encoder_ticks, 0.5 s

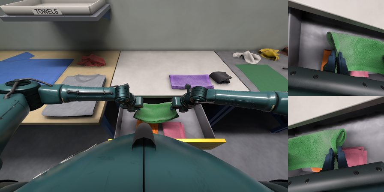R joints 72 53 -102 110 -122 49 -114, 448 -176 789, 30 25 -92, 8 -97 -24, 10. L joints 71 31 -100 104 53 -58 82, 447 37 791, 28 -26 -92, -8 -97 25, 6. Torso joints 385. Base. Head 0 50. Camera 106 0 1308, 64 0 -77, 0 -100 0
2864,2653,886,3303,663,2600,748,10,2854,2395,907,3235,2652,1392,2981,6,385,0,0,2048,2048,2616

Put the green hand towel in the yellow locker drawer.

2817,2609,878,3211,635,2537,733,5,2812,2369,892,3148,2617,1453,2957,4,385,0,0,2048,2048,2616
